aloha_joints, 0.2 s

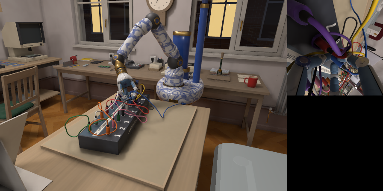R joints 37 32 4 104 64 52 -116, 579 -126 109, 55 52 -65, 55 36 75, 15, tips 0 -19 146, 12 7 146, -13 5 146. Torso joints 507. Base. Camera 1405 236 478, -88 -31 -36, -33 94 1
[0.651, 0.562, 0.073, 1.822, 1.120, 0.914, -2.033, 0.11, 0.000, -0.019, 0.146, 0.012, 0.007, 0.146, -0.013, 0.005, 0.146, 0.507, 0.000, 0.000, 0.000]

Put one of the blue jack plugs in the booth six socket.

[0.655, 0.577, 0.078, 1.829, 1.132, 0.903, -2.055, 0.00, 0.000, -0.021, 0.147, 0.003, 0.005, 0.143, -0.004, 0.005, 0.142, 0.507, 0.000, 0.000, 0.000]
